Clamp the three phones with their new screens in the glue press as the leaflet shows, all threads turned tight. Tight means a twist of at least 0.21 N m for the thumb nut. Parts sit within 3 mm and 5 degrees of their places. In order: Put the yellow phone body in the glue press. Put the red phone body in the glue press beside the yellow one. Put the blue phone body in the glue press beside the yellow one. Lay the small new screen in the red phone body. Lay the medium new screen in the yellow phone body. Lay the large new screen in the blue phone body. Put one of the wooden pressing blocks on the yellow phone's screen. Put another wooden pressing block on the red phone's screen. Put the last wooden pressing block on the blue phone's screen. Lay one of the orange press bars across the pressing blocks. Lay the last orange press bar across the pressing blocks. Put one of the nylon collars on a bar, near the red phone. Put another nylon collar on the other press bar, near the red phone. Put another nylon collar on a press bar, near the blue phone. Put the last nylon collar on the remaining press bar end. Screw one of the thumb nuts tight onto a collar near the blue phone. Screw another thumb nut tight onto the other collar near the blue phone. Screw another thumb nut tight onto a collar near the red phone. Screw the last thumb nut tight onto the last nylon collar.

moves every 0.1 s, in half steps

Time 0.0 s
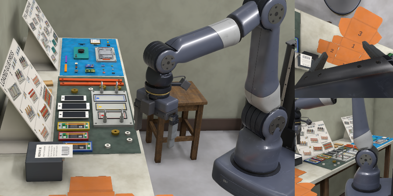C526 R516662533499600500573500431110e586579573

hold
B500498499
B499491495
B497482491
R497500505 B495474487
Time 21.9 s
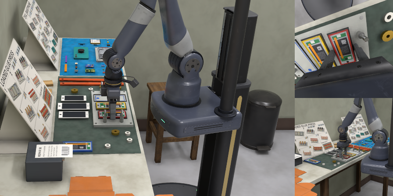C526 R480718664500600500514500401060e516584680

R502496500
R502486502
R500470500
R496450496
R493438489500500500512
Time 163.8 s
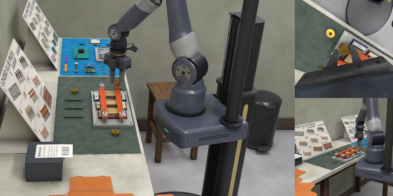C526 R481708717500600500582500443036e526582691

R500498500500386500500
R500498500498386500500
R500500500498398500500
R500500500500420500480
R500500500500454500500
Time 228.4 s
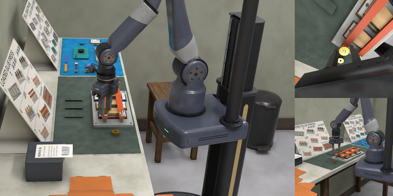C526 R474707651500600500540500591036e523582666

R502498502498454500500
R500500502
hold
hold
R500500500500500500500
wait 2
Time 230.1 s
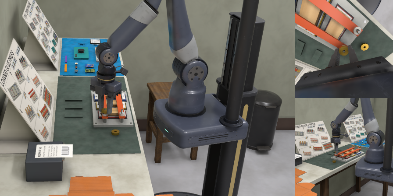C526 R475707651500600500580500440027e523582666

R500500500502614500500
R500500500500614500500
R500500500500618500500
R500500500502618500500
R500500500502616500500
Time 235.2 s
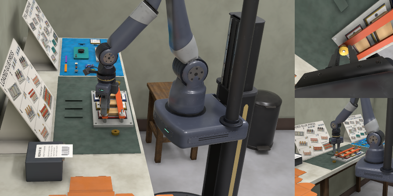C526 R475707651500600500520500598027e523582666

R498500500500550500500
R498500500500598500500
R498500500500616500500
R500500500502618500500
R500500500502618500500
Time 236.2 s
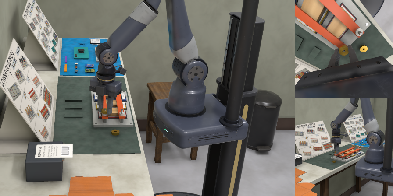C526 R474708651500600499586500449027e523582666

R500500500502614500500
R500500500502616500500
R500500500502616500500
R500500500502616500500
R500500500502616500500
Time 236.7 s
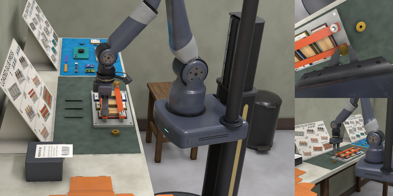C526 R474708651500600500493500400027e523582666

R500500500502614500500
R500500500502614500500
R500500500502616500500
R500500500502614500500
R500500500502614500500
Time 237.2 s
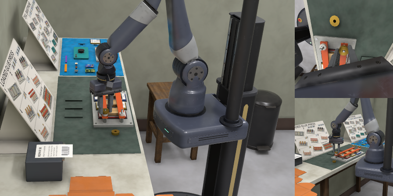C526 R474708651500600499408500460027e523582666

R500500500502616500500
R500500500502616500500
R500500500502614500500
R500500500502612500500
R500500500502600500500
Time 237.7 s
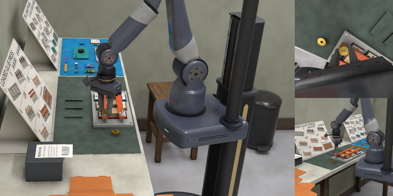C526 R475708651500600500423500563027e523582666

R500500500502580500510
R500500500500548500509
R500500500500516500500
hold
R500498502500492500500
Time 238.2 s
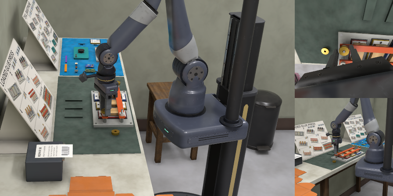C526 R474708651500600500452500588036e523582666

R500498502500450500500
R500498500500406500500
R500500500500386500500
R500500500500380500500
R502500502498382498500
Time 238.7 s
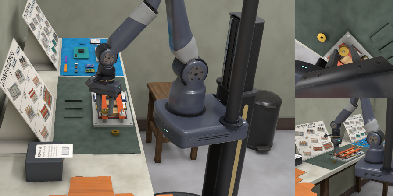C526 R474708651500600500403500525036e523582666

R502500502498384498500
R500500502498384500500
R500498500498382500500
R500498500500380500500
R500500500500382500500
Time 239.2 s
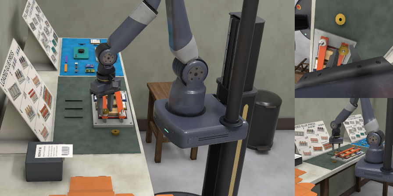C526 R474708651500600500436500423036e523582666

R502500502498384500500
R502500502498384500500
R500498500500382500500
R500498500500382500500
R500500502498382498500
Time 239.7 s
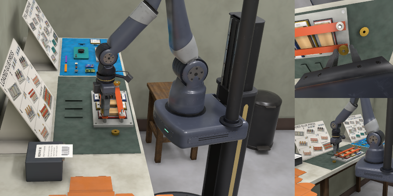C526 R474708651500600500541500409036e523582666

R502500502498384498500
R500500500500380500500
R500500500500382500500
R500500502498382500500
R502498502498384500500
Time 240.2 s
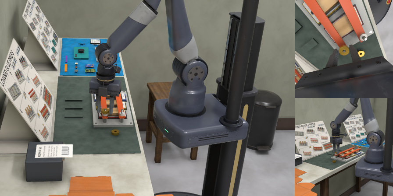C526 R474708651500600500600500497036e523582666

R502498500500400500500
R500500500500416500480
R500500502500452500500
R500498502500484500500
R500498500
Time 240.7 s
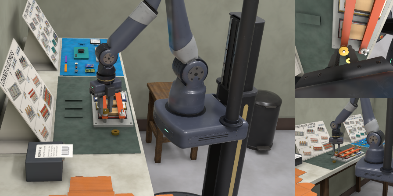C526 R475708651500600500584500555027e523582666

hold
hold
R500498500500548500500
R500498500500594500500
R500498500500608502500
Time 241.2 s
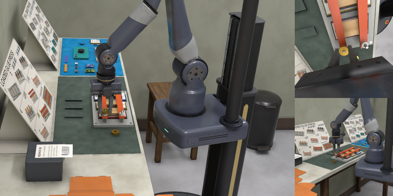C526 R475708651500600500597500523027e523582666

R500498500502612502500
R500498500502610500500
R500498500500610500500
R500498500502610502500
R500498500502612502500
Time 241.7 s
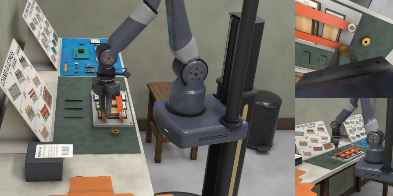C526 R475708651500600500560500420027e523582666

R500498500502610500500
R500498500502610500500
R500498500502612502500
R500498500502612502500
R500498500502610500500
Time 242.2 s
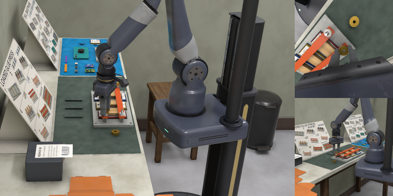C526 R475708651500600499461500408027e523582666

R500498500502612500500
R500498500502612500500
R500498500502610500500
R500500500502612500500
R500500500502612500500
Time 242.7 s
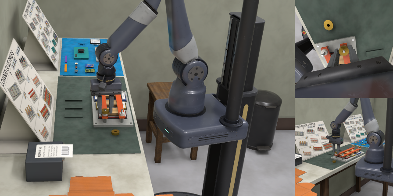C526 R475708651500600500401500487030e523582666

R500500502500598500500
R500500502500578500500
R500498502500546500500
hold
hold
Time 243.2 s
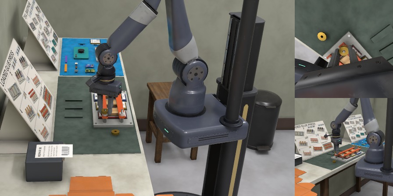C526 R475708651500600500405500532027e523582666

R500498500500542500500
R500498500502574500500
R500500500502556500500
R500500502500522502500
hold
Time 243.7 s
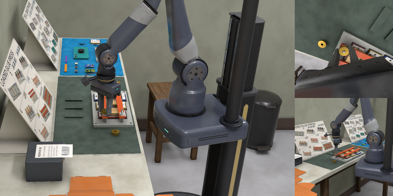C526 R474708650500600500422500563029e523582666

hold
R502500502500502500510
R502498502500502500509
R500498502
hold
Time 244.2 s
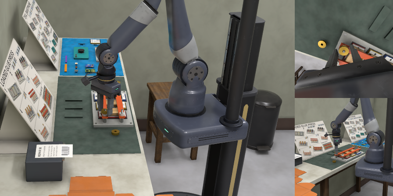C526 R474708651500600500423500564038e523582666

R500496500
R500482500
R502466500500494500500
R506468494500468500500
R509478487500440498504
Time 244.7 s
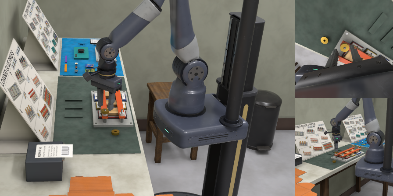C526 R475702650499600500417500555038e528580667

R511490483500424498500
R511496485500420500500
R513500485498418500500
R513502483498420500500
R511502483500418500500
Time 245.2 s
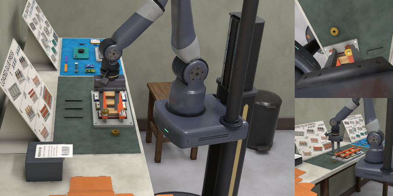C526 R478701645500600500403500477042e530580666

R511504483500418500500
R513506483498418498500
R513508483498420498500
R511508485500420500500
R511510483500418500500
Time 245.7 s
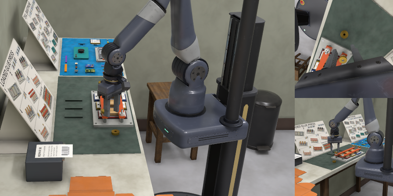C526 R482703640500600500447500415042e530580664

R513512483498418500500
R513514483498418500500
R511518483500418500500
R511524485500422498500
R511534487500430498500
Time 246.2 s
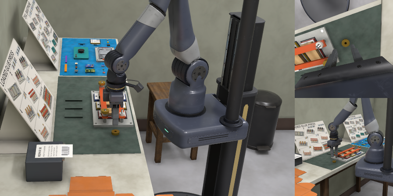C526 R485709635500600500521500402042e527582660

R509540489498446500500
R504528494498470500500
hold
hold
hold
R502510502500498500500
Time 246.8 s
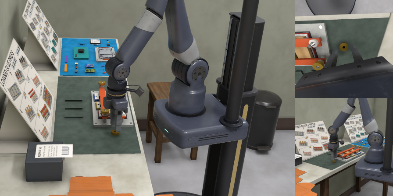C526 R486714634500600500539500408042e523584657

R502520502500494500500
R500526500
R500526500
R500518502
R500506502
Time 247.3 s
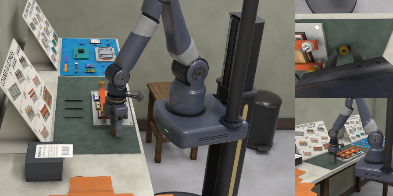C526 R486720634500600500541500409042e518586654

hold
R502500500500500500475
hold
hold
hold
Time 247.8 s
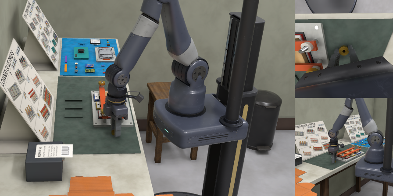C526 R486720634500600500541500409028e518587654

hold
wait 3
R500484502
R500468504500494500500
R501462510500466500500
R503460516500438500500
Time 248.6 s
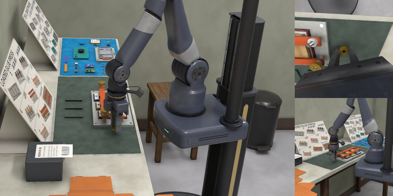C526 R486715634500600500551500414028e522584657

R504462520500422500500
R506466521498418500500
R506468521498414500500
R504470520500416500500
R504470520500414500500
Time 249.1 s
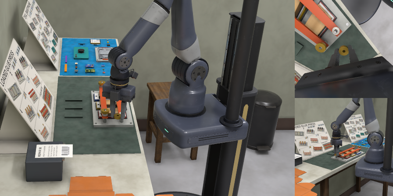C526 R487705640500600500597500475028e532580664

R504472520500416500500
R504474520500416500500
R504476520500414500500
R504480520500414498500
R504484522500414498500
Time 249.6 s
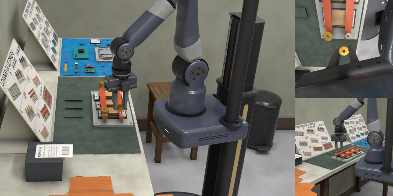C526 R489699645500600500585500553028e539578669

R504488520500416500500
R506492521500416500500
R506498521500416500500
R504506520498414500500
R505518518498422500500
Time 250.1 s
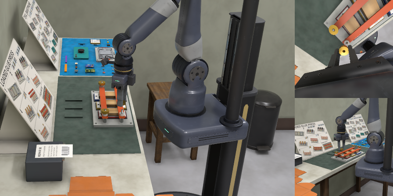C526 R490698651500600500521500598028e543577672

R505526516500432500500
R501518510500458500500
hold
hold
hold
